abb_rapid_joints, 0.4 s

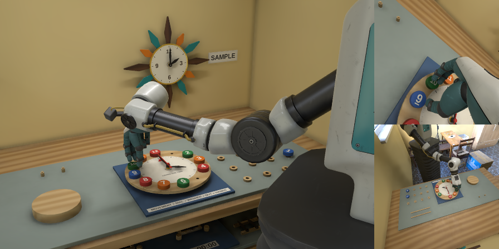R joints 41 -9 54 -25 -68 36, 642 -188 80, -7 5 -100, 88 -47 -9, 38, tips 15 21 124, 24 74 126, 6 75 125, -10 40 66, -22 39 60. Torso joints 451. Base. Camera -48 577 590, 52 -77 -37, -83 -56 0
MoveAbsJ [41.4,-8.7,53.6,-24.7,-68.4,36.1], vmax, fine, tool0;
g_MoveTo 38.4;
Set_thumb [15.2,20.8,124.1];
Set_index [23.7,73.7,125.8];
Set_middle [6.5,74.7,125.4];
Set_ring [-10.0,40.5,66.3];
Set_little [-21.6,38.7,59.8];
Set_torso [451.3];
Set_base [0.0,0.0,0.0];

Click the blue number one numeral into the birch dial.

MoveAbsJ [36.8,-6.7,62.1,-24.0,-72.5,36.7], vmax, fine, tool0;
g_MoveTo 44.9;
Set_thumb [15.2,16.8,124.1];
Set_index [23.5,76.4,125.4];
Set_middle [6.2,77.2,125.1];
Set_ring [-10.1,40.7,66.1];
Set_little [-21.4,38.7,59.8];
Set_base [-0.2,0.0,0.0];
